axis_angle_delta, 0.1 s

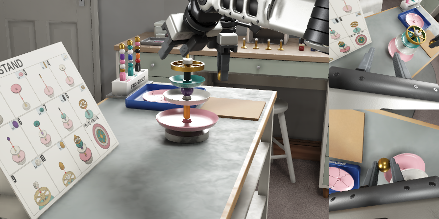R 472 -197 154, 0 0 -100, -33 94 0, 27. L 556 91 270, 50 -58 -64, -75 -66 1, 44. Base. Camera 352 1195 484, 19 -94 -30, -98 -20 0

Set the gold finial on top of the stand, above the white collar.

right position: 2.0 2.2 4.2; rotation: 0.01 0.16 -0.99 0.5; gripper: 1.9
left position: 0.0 0.0 0.0; rotation: 0.85 -0.09 0.52 0.1
base: 0.0 0.0 0.0
